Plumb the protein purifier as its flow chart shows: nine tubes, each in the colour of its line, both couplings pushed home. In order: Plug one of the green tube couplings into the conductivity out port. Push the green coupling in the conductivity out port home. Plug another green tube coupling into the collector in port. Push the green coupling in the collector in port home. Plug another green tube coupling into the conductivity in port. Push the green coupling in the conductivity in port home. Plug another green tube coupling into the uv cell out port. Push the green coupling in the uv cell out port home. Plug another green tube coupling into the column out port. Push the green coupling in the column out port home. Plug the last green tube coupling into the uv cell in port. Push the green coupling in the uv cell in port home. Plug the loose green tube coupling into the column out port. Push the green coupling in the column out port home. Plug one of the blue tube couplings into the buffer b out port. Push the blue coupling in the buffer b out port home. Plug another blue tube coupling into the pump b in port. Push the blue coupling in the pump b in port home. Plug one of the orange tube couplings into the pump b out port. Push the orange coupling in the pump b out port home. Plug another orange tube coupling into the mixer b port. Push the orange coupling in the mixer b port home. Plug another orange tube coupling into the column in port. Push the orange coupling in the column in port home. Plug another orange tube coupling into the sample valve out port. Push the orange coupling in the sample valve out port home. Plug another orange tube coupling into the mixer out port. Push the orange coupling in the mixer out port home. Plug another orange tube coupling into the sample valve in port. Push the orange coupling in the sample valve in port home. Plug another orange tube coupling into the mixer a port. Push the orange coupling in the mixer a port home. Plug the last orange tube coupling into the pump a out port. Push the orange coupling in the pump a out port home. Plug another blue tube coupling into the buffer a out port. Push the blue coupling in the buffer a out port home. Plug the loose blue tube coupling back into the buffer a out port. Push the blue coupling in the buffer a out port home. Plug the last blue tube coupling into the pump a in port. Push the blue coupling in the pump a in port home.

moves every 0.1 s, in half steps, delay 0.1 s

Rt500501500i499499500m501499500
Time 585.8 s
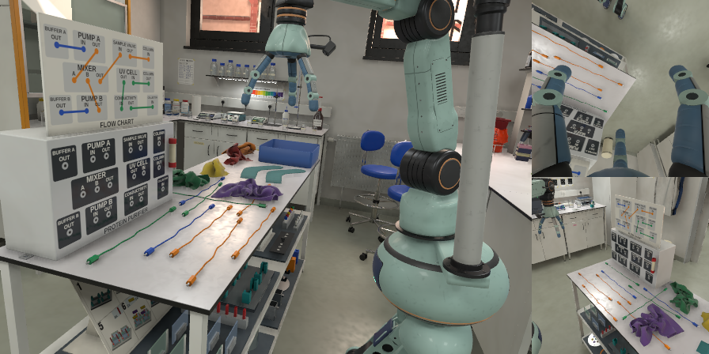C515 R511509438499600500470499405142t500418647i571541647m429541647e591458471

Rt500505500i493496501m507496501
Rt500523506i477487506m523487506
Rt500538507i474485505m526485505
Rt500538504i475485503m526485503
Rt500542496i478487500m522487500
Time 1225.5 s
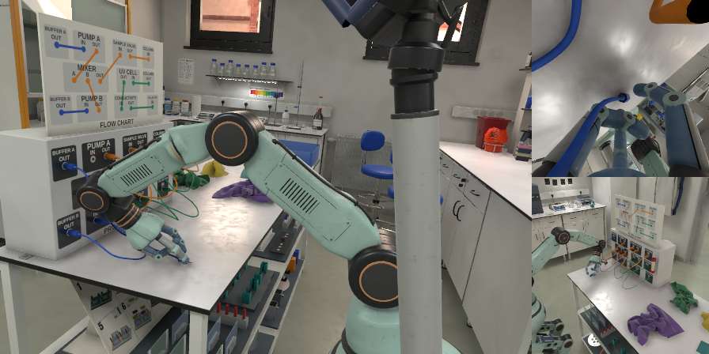C515 R453612450565573521569432522043t500528603i526515647m474515647e489529420

hold
R500502503500502500500
R499506504500504500500
R497508503499504501500
R497506503499504501500
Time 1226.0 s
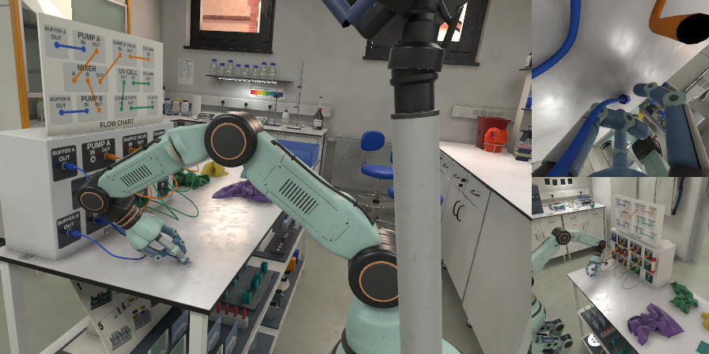C515 R453613450565573520570432521043t500528603i526515647m474515647e488529420

hold
hold
hold
hold
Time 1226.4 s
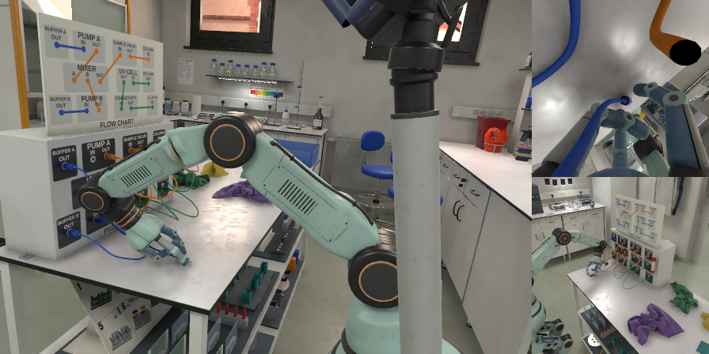C515 R453613451565574519571432521043t500528603i526515647m474515647e488530421

R499500501
R499502504
R499502504
hold
hold
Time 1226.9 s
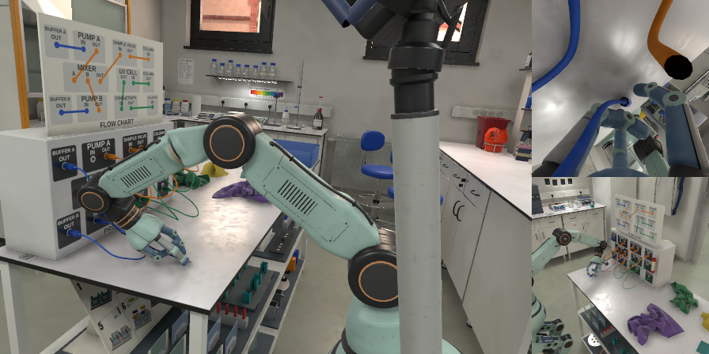C515 R453614451565574519571432521043t500528603i526515647m474515647e488530421

hold
Ri490494502m511494502
Ri482490495m518490495
Ri481489493m520489493
Ri480489490m520488489
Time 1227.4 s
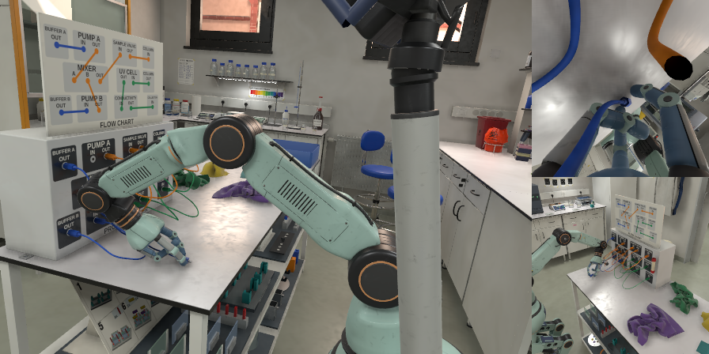C515 R453614451565574519571432521030t500528603i518510647m482510647e488530421

Ri481490488m520489487
Ri479491487m521490486
Ri480493487m521493486
Ri480495488
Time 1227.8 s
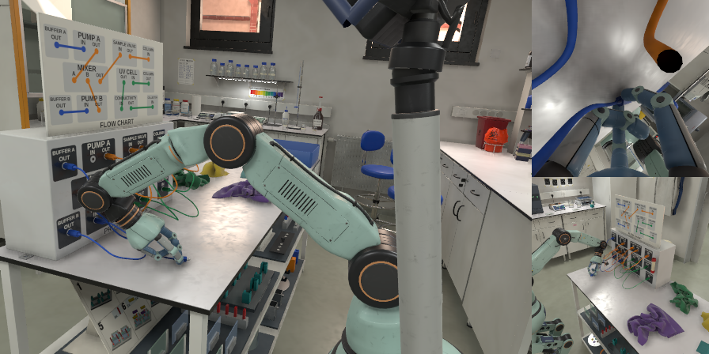C515 R453613451565573519570432521019t500528603i512503643m488503644e488530421

hold
hold
hold
hold
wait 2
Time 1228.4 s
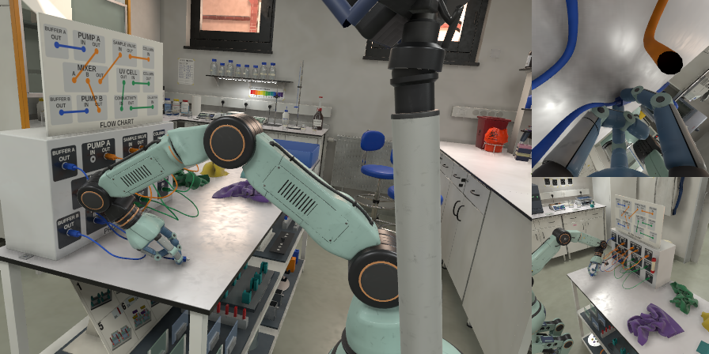C515 R453613451565573519570432521019t500528603i511502642m488503643e488530421

hold
hold
hold
hold
hold
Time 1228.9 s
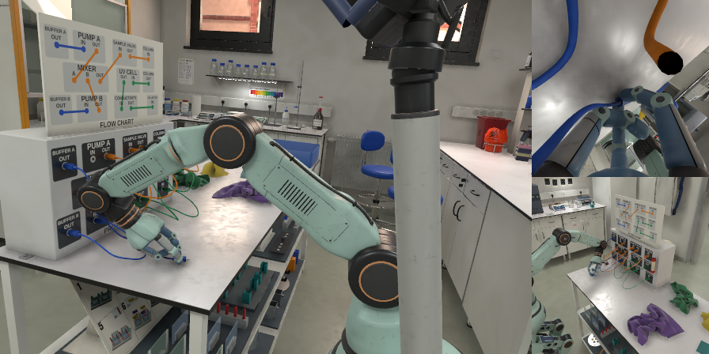C515 R453613451565573519571432521019t500528603i511502642m488503643e488530421

hold
hold
hold
hold
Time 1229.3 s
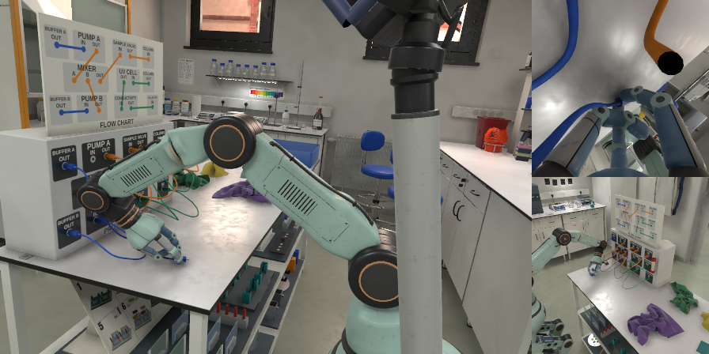C515 R453613451565573519571432521018t500528603i511502642m488503643e488530421

hold
hold
hold
hold
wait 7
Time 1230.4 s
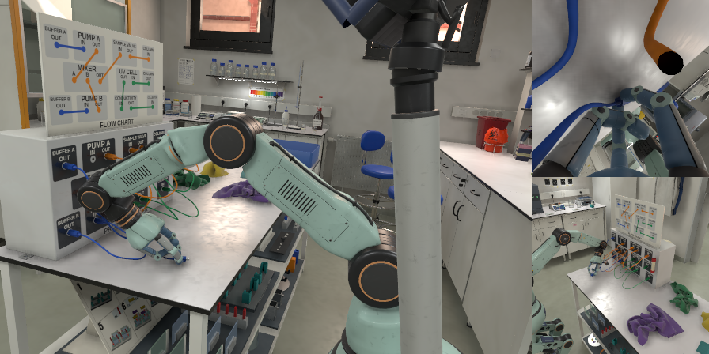C515 R453613451565573519571432521018t500528603i511502642m488503643e488530421

hold
hold
hold
hold
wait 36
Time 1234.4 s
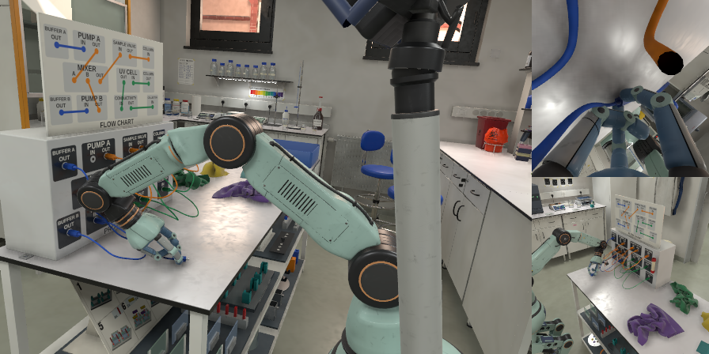C515 R453613451565573519571432521019t500528603i511502642m488503643e488530421

hold
hold
hold
hold
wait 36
